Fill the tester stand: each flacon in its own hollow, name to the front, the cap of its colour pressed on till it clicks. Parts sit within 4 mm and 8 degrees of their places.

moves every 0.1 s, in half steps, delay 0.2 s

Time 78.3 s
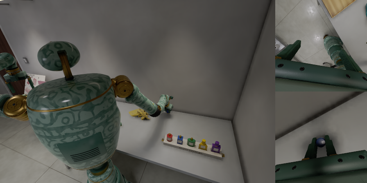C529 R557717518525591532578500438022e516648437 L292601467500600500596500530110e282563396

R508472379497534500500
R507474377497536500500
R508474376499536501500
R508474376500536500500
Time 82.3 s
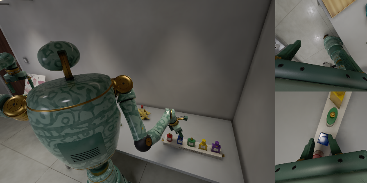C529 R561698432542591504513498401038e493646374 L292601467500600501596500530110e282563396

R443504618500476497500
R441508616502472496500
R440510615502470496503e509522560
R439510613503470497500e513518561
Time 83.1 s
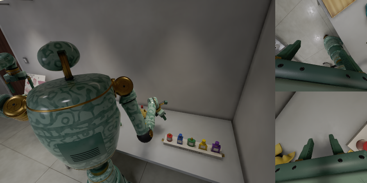C529 R536698480542588523550499414044e496657399 L292601467500600501596500530110e282563396

R440510615504466499500e511504577
R439510613506466497500e508500580
R437510615506468497500e505494582
R439510613506470500500e501492586
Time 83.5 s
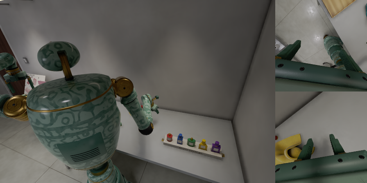C529 R523701506536586535571499429047e499659415 L292601467500600501596500530110e282563396

R439510613506470500500e495488589
R439512613506472500500e489482592
R440516609506474500500
R446524598503478500500
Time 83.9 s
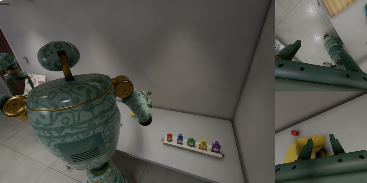C529 R509703531528585545585499447047e499658435 L292601467500600501596500530110e282563396

R454532583503482500500
R468538557504488502500
R480538529503492503500
R491524511
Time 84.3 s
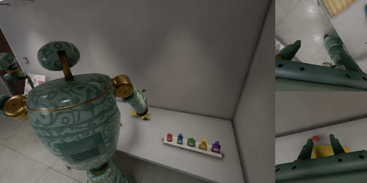C529 R498709553521583551593499462047e493652454 L291601467500600501596500530110e282563396

R496508501501498501500
R499502499
hold
R500504500
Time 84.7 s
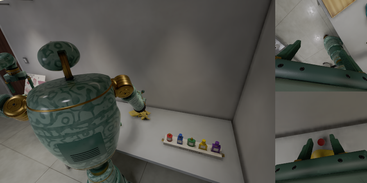C529 R495714557519583552594500466047e491650459 L292601467500600501596500530110e282563396

R499524501
R497544503500502500500
R497546503
R499534501500500500460
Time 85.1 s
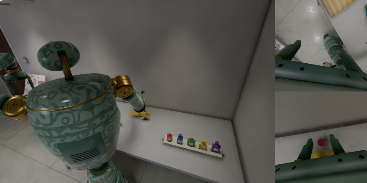C529 R495717557518583553594500466047e490650460 L292601467500600501596500530110e282563396

R500516500500500500460
R500504500500500500465
hold
R500494497
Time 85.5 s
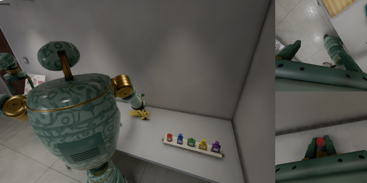C529 R494724558519583552594500466022e487648464 L292601467500600501596500530110e282563396

R502472493500504500500
R506444483500508500500
R519430456500514500500
R533430424500520500500
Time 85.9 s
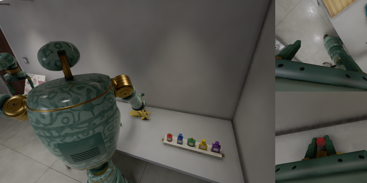C529 R495722558519583552594500465022e488649462 L291601467500600500596500530110e282563396

R544446397500526500500
R550466386499530499500e518530399
R553482381499532499500e511524400
R552490379499534499500e499520401
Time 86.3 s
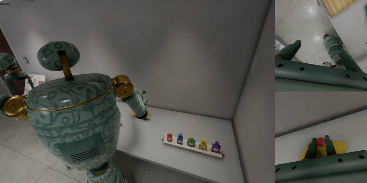C529 R501707542526583549588501452022e493657444 L292601467500600500596500530110e282563396

R553492378499536499500e490514403
R552492376499538501500e483508407
R553492375497538500500e478504408
R553492375499538499500e477498413
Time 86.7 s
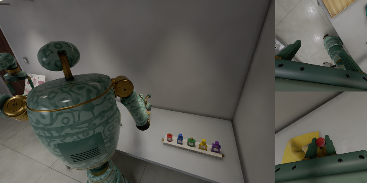C529 R512704516538583541573501432022e494661422 L292601467500600500596500530110e282563396

R552492376499538499500e475492414
R552492376499536499500e474488418
R551492375499536499500e474484421
R551492375499536501500e476478421
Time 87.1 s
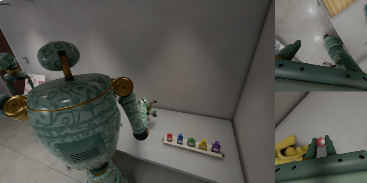C529 R524701489547583529551501414022e490660402 L292601467500600501596500530110e282563396

R551492375499532501500e479472424
R549492376499530499500e483468426
R546494387499526499500e487464433
R540496401500520500500e490464442
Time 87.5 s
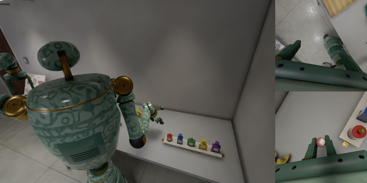C529 R535699462553583516528501404022e485655385 L292601467500600501596500530110e282563396

R532500422500514500500e493470454
R522502444500510500500e496478469
R513500469
hold
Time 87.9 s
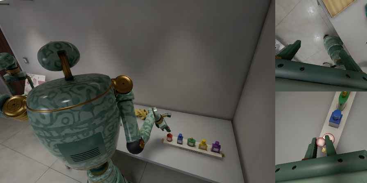C529 R543698441555583508513501401022e483648372 L292601466500600501596500530110e282563396

hold
hold
R501508504497500497500
R501518507496500496500
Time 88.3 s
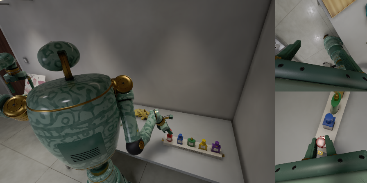C529 R545698437555583507511500401022e483646370 L292601467500600501596500530110e282563396

R500522506
R499524501
R501522499
R500520500
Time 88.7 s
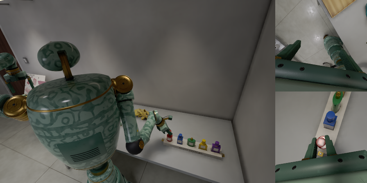C529 R545702438557582505511498401022e482648371 L292601467500600501596500530110e282563396

R501518499
R503514500
hold
hold
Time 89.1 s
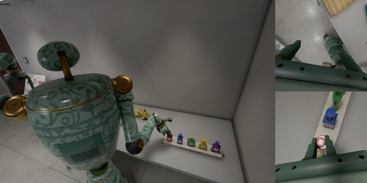C529 R545705438557582505511498401022e482648372 L291601466500600501596500530110e282563396

hold
R503508500500500500500
R500502500500500500516
hold
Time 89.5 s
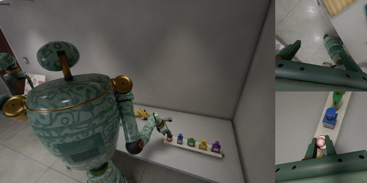C529 R545705438557582505511498401022e482648372 L291601466500600501596500530110e282563396

hold
R500498500
R499492501
R497468508500498500500
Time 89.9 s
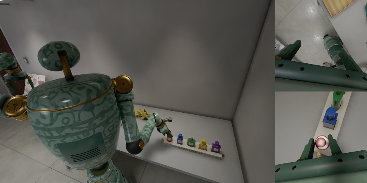C529 R545706438557582505511498401038e482648372 L292601467500600501596500530110e282563396

R495444524499494501500e511502506
R487450563498488504500e521520535
R479472604500484506503e525540572
R473492625498480507500e527546592
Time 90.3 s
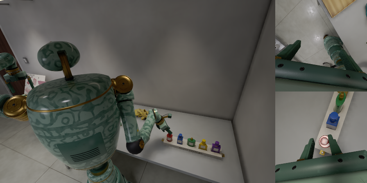C529 R544698442556582506514498401038e483648373 L292601466500600501596500530110e282563396

R472502626498478507500e528540596
R472506623500476508500e528530596
R469508623498474510500e527522597
R466510623498472510500e524514597
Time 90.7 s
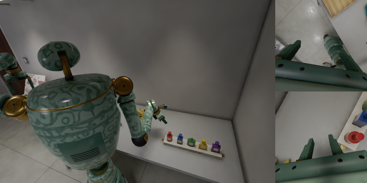C529 R538697469550585514529498404041e488657391 L292601467500600500596500529110e282563396

R459512621498470510504e519508594
R444512614495470510500e510504588
R428514602495470510503e501502581
R409514584495468510500
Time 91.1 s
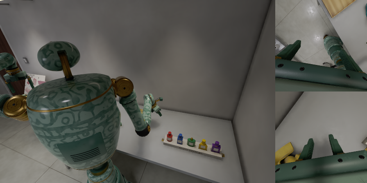C529 R528700498539590521551498414045e494661417 L292601467500600501596500530110e282563396

R394516562495468510500
R381516533494470511500
R372516509493470510503
R372514487494470508500e461508487
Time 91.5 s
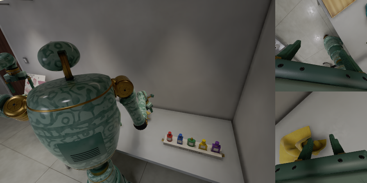C529 R509703512529593524568498427046e491661427 L292601467500600500596500530110e282563396

R375514473494470508500e464508476
R378514462493472507500e459508473
R379514457491474505500e456506473
R380514455491476505500e456504475
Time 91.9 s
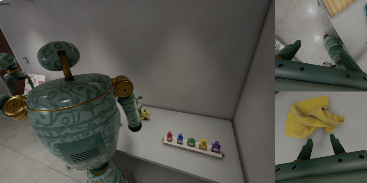C529 R481706509518595524583499444049e481663426 L292601467500600500596500530110e282563396

R383516455491478505500e457502477
R394518462493482504500
R409520466496484504500
R433524474497488503500
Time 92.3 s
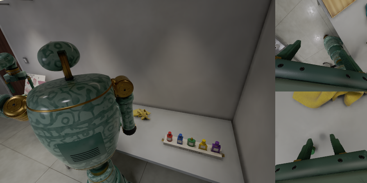C529 R455709499510597521591499459049e472664420 L291601467500600500596500530110e282563396

R454526482497492503500
R476516492
hold
hold
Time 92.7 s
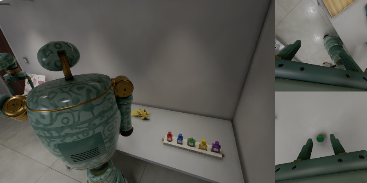C529 R442715494507598519594500466049e466664418 L291601467500600501596500530110e282563396

hold
R501522501
R501542504
R503540503
R501528501500500500460e515500508
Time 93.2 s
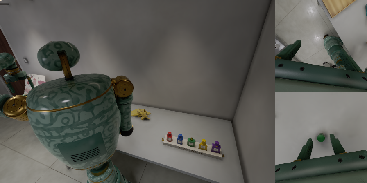C529 R442717494507598519594500466049e467664418 L291601467500600501596500530110e282563396

R501514499500500500460
R501504499500500500460
hold
R501496499
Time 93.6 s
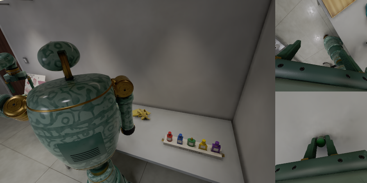C529 R442723495507598519594500466022e469664420 L291601467500600501596500530110e282563396

R509472495500504500500
R519448488500508500500
R552438471500512500500
R584442455500516500500
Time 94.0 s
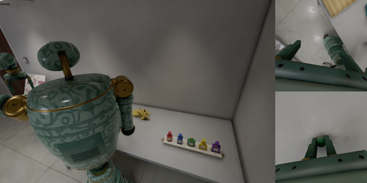C529 R443721495507598519594500465022e469664419 L291601467500600500596500530110e282563396

R604456445500520500500
R612470441499522499500e538490435
R616476440499524499500e542486437
R616480440499526499500e538482438
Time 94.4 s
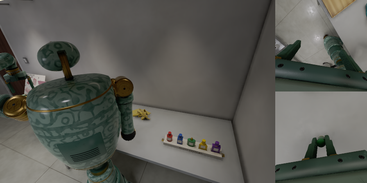C529 R458709486508598519589501455022e471663407 L291601467500600501596500530110e282563396

R616480440499528499500e535478441
R617480438500530500500
R617482438500530500500
R616482440499530499500
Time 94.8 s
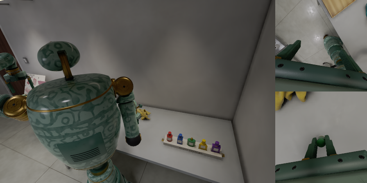C529 R483704473512598516579500438022e480659393 L291601467500600501596500530110e282563396

R614480441499530499500
R613480440500532500500
R613482440500532500500
R614482438499530499500
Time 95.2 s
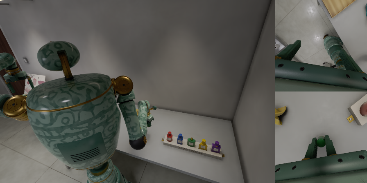C529 R509700460515598513563500422022e487654383 L292601467500600501596500530110e282563396

R614480441500528497500
R614480441501528499500
R613480440500528500500
R614480438499526499500
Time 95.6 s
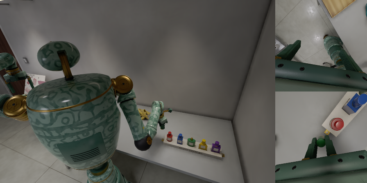C529 R534696446518598509543500410022e494648377 L292601467500600501596500530110e282563396

R614482438499524499500
R612486441501522499500
R603498446501518499500
R588510451499516499500
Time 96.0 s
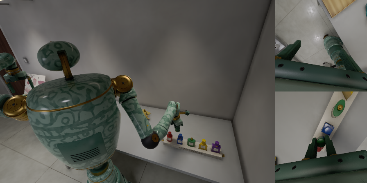C529 R559692433519598505525500403022e504642374 L292601467500600501596500530110e282563396

R562524464499512499500
R536532480499508499500
R514522492
R503510497
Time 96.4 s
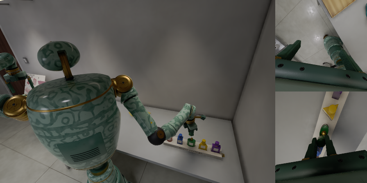C529 R578693423519598503513501401022e511639376 L292601467500600501596500530110e282563396

hold
hold
R497510500497500497500
R496518501
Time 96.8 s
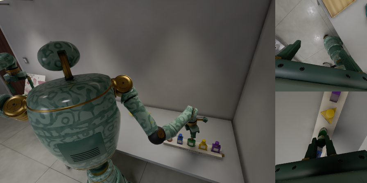C529 R580696422520598502511500401022e511639378 L291601467500600501596500530110e282563396

R497522503499500499500
R499524501
R500524500
R500520500
